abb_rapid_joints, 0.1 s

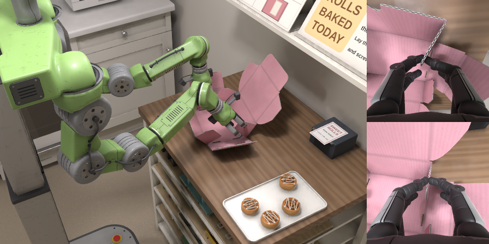R joints -15 -14 67 57 13 -86 134, 636 -103 933, 62 -4 -78, -7 -100 -1, 0, tips 19 -4 145, 18 8 145, -18 35 146, -18 -31 147. L joints -9 15 50 46 48 -132 -37, 608 110 922, 11 -2 -99, 8 100 -1, 0, tips 17 -1 143, 18 -13 147, -18 -21 147, -18 32 149. Torso joints 713. Base. Camera -59 -1092 1973, 33 69 -65, 89 -45 -3
T_ROB_R: MoveAbsJ [-14.7,-14.2,66.6,56.9,13.3,-86.2,133.6], vmax, fine, tool0;
T_ROB_R: g_MoveTo 0.0;
T_ROB_R: Set_thumb [19.2,-4.4,145.3];
T_ROB_R: Set_index [18.4,7.6,144.8];
T_ROB_R: Set_middle [-18.4,35.2,145.7];
T_ROB_R: Set_ring [-18.4,-30.9,147.4];
T_ROB_L: MoveAbsJ [-9.3,14.7,50.1,46.0,48.5,-132.0,-36.7], vmax, fine, tool0;
T_ROB_L: g_MoveTo 0.0;
T_ROB_L: Set_thumb [16.6,-1.2,142.6];
T_ROB_L: Set_index [18.4,-12.6,147.3];
T_ROB_L: Set_middle [-18.4,-21.2,146.6];
T_ROB_L: Set_ring [-18.4,32.2,148.8];
Set_torso [712.7];
Set_base [0.0,0.0,0.0];

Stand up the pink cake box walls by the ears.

T_ROB_R: MoveAbsJ [-14.5,-13.5,66.2,55.8,14.0,-86.9,133.5], vmax, fine, tool0;
T_ROB_R: Set_thumb [18.3,23.5,126.0];
T_ROB_R: Set_index [18.4,-29.9,117.4];
T_ROB_R: Set_middle [-18.4,35.5,145.8];
T_ROB_R: Set_ring [-18.4,-31.2,147.4];
T_ROB_L: MoveAbsJ [-9.2,13.8,49.0,47.3,46.9,-130.3,-38.0], vmax, fine, tool0;
T_ROB_L: Set_thumb [17.9,-24.4,126.9];
T_ROB_L: Set_index [18.4,32.3,115.4];
T_ROB_L: Set_middle [-18.4,-21.5,146.7];
T_ROB_L: Set_ring [-18.4,32.5,148.8];
Set_torso [711.8];
Set_base [-0.1,0.1,0.0];
